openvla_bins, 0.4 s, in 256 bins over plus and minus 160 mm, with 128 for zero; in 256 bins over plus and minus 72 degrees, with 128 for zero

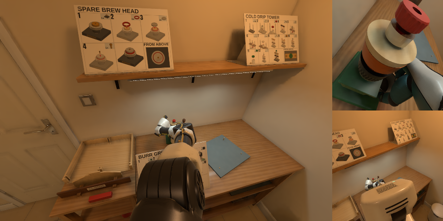R 70 241 966, -8 76 65, 100 5 6, 32, tips 15 14 124, 15 79 125, 7 45 63, -10 43 56, -22 42 51. Base. Head -81 33. Camera 795, 0 -84 -55

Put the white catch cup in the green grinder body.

128 129 129 128 128 128 82 127 116 129 127 140 129 128 128 128 128 128 128 128 128 128 128 128 128 128 128
